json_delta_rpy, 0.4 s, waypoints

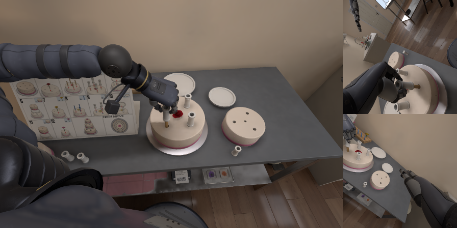R 445 -263 337, 0 1 -100, 83 56 1, 29, tips 55 104 74, 27 143 97, 4 154 102, -18 145 98, -40 123 85. L 400 180 184, 26 4 -97, -20 98 -1, 12, tips 16 -26 124, 16 -61 125, 7 -45 63, -10 -43 56, -22 -42 51. Base. Head 25 53. Camera 118 31 586, 55 26 -80, 42 -91 0

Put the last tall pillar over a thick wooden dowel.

{"right": {"position": {"x": 0.0, "y": 0.1, "z": 0.5}, "rotation": {"roll": 0.1, "pitch": -0.6, "yaw": -0.6}, "thumb": {"thumb_x": 0.4, "thumb_y": -0.2, "thumb_z": 0.0}, "index": {"index_x": 0.0, "index_y": 0.1, "index_z": -0.1}, "ring": {"ring_x": 0.2, "ring_y": 0.0, "ring_z": 0.1}, "little": {"little_x": 0.2, "little_y": -1.1, "little_z": 1.1}}, "left": {"position": {"x": -0.7, "y": -1.2, "z": -15.3}, "grip": 0.00, "thumb": {"thumb_x": 1.4, "thumb_y": -13.0, "thumb_z": -3.0}, "index": {"index_x": 1.7, "index_y": 11.4, "index_z": -3.8}, "middle": {"middle_x": 0.0, "middle_y": 0.0, "middle_z": -0.1}, "ring": {"ring_x": 0.4, "ring_y": 1.4, "ring_z": 1.4}, "little": {"little_x": 0.4, "little_y": 0.0, "little_z": 0.0}}, "head": {"pan": -0.5, "tilt": 0.0}}
